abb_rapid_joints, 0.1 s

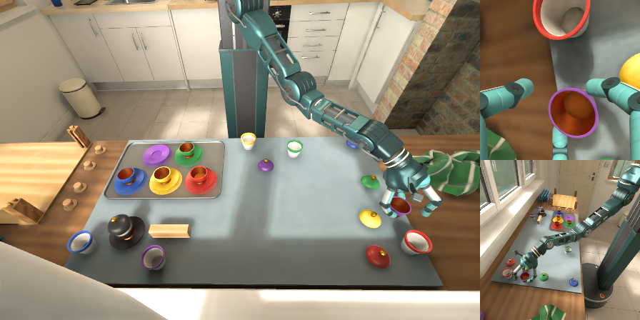R joints -36 51 43 21 -28 158, 642 451 62, 32 34 -88, -61 -64 -47, 66, tips 0 -42 152, 35 20 152, -35 20 152. Torso joints 621. Base. Camera 947 -1 628, -66 -3 -75, -1 100 -4
MoveAbsJ [-36.3,51.4,42.7,20.5,-28.1,158.0], vmax, fine, tool0;
g_MoveTo 65.6;
Set_thumb [0.0,-41.6,152.2];
Set_index [35.4,20.4,152.1];
Set_middle [-35.3,20.4,152.3];
Set_torso [621.2];
Set_base [0.0,0.0,0.0];

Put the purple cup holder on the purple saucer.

MoveAbsJ [-36.3,51.5,42.3,20.7,-27.8,157.8], vmax, fine, tool0;
g_MoveTo 60.3;
Set_thumb [0.0,-38.5,151.8];
Set_index [32.6,18.5,151.7];
Set_middle [-32.5,18.5,151.9];
